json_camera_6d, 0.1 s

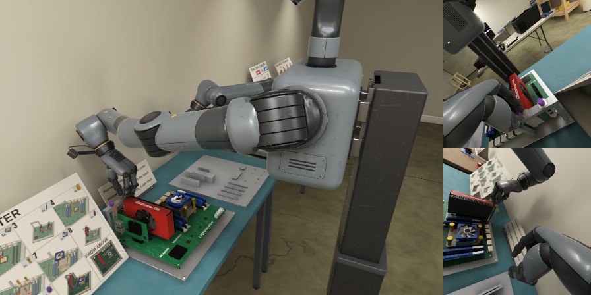R -141 -15 1185, 0 90 43, -95 13 -28, 7, tips 16 30 124, 25 63 125, 6 44 74, -13 40 67. L -314 143 989, 0 90 43, -93 -15 33, 3, tips 18 -36 123, 24 -56 125, 6 -56 124, -14 -43 56. Base. Camera 702, 0 -90 -43
{"right": {"position": [-0.141, -0.015, 1.185], "rotation": [0.309, 0.406, -0.860, -0.951, 0.132, -0.279], "gripper": 0.007, "thumb": [0.016, 0.030, 0.124], "index": [0.025, 0.063, 0.125], "middle": [0.006, 0.044, 0.074], "ring": [-0.013, 0.040, 0.067]}, "left": {"position": [-0.314, 0.143, 0.989], "rotation": [-0.361, 0.399, -0.843, -0.933, -0.154, 0.326], "gripper": 0.003, "thumb": [0.018, -0.036, 0.123], "index": [0.024, -0.056, 0.125], "middle": [0.006, -0.056, 0.124], "ring": [-0.014, -0.043, 0.056]}, "base": [0.000, 0.000, 0.000]}

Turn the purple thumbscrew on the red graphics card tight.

{"right": {"position": [-0.140, -0.014, 1.184], "rotation": [0.309, 0.406, -0.860, -0.951, 0.132, -0.279], "gripper": 0.008, "thumb": [0.016, 0.029, 0.124], "index": [0.025, 0.062, 0.125], "middle": [0.006, 0.044, 0.075], "ring": [-0.013, 0.041, 0.066]}, "left": {"position": [-0.314, 0.141, 0.987], "rotation": [-0.328, 0.403, -0.854, -0.945, -0.140, 0.297], "gripper": 0.004, "thumb": [0.018, -0.036, 0.123], "index": [0.024, -0.057, 0.125], "middle": [0.006, -0.057, 0.124], "ring": [-0.014, -0.042, 0.056]}, "base": [0.000, 0.000, 0.000]}
